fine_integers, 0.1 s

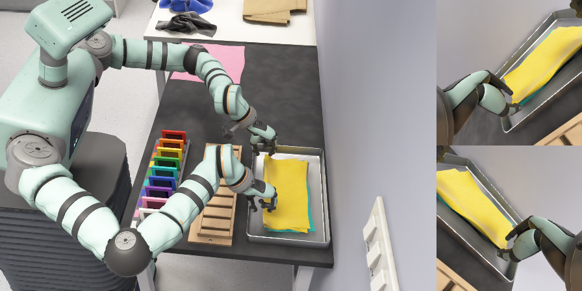R 626 -154 63, 4 -1 -100, 100 1 4, 13, tips 12 21 105, 13 57 106, 5 36 62. L 626 44 63, 4 -1 -100, -100 -1 -4, 13, tips 12 -21 105, 12 -57 106, 5 -37 62. Base. Camera 584 -872 973, -7 71 -70, 100 9 0
62623,-15376,6252,21908,22054,362,1295,1248,2131,10471,1296,5749,10558,514,3622,6228,62637,4362,6296,-22137,21995,-477,1303,1238,-2150,10476,1235,-5746,10570,529,-3679,6170,0,0,0

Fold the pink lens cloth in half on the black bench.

62423,-15354,7180,21918,22059,342,1310,1246,2094,10450,1208,5708,10554,506,3649,6210,62446,4385,7130,-22146,22005,-458,1277,1232,-2202,10474,1207,-5736,10574,523,-3698,6182,2,-5,1
